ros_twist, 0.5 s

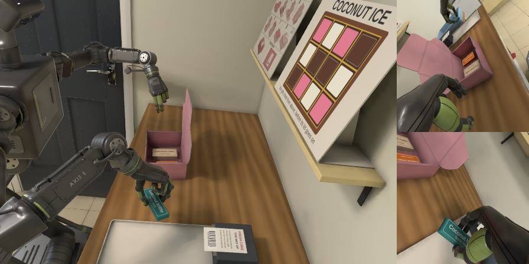R 449 -284 137, 9 -18 -98, 92 39 1, 32, tips 15 23 124, 23 70 125, 6 70 125, -10 42 56, -22 42 51. L 461 291 146, 20 5 -98, -23 97 0, 45, tips 15 -17 124, 23 -77 126, 7 -77 125, -10 -40 66, -21 -39 59. Base. Camera 445 -849 706, 16 84 -51, 99 -13 10

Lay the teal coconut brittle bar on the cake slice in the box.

right_twist: {linear: {x: 0.042, y: 0.154, z: 0.008}, angular: {x: 0.00, y: 0.00, z: 1.07}}
right_gripper: {position: 0.017}
right_thumb: {thumb_x: 0.000, thumb_y: 0.000, thumb_z: 0.000}
right_index: {index_x: 0.000, index_y: 0.000, index_z: 0.000}
right_middle: {middle_x: 0.000, middle_y: 0.000, middle_z: 0.000}
right_ring: {ring_x: 0.000, ring_y: 0.000, ring_z: 0.000}
right_little: {little_x: 0.000, little_y: 0.000, little_z: 0.000}
left_twist: {linear: {x: 0.000, y: 0.000, z: 0.000}, angular: {x: 0.00, y: 0.00, z: 0.00}}
left_gripper: {position: 0.045}
left_thumb: {thumb_x: 0.000, thumb_y: 0.000, thumb_z: 0.000}
left_index: {index_x: 0.000, index_y: 0.000, index_z: 0.000}
left_middle: {middle_x: 0.000, middle_y: 0.000, middle_z: 0.000}
left_ring: {ring_x: 0.000, ring_y: 0.000, ring_z: 0.000}
left_little: {little_x: 0.000, little_y: 0.000, little_z: 0.000}
cmd_vel: {linear: {x: 0.000, y: 0.000}, angular: {z: 0.000}}
